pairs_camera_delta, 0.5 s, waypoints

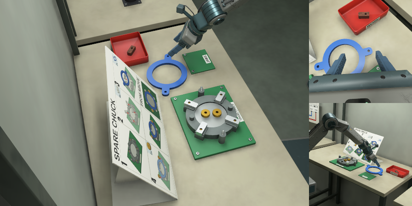R 77 -219 1273, -55 38 75, 29 -75 59, 74. Base. Camera 938, -6 -64 -77

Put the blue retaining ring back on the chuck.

position x=-14 y=+1 z=+42 rotation rx=-0.3 ry=-12.0 rz=-6.6 | base forward=+0 left=+0 turn_left=+0.0
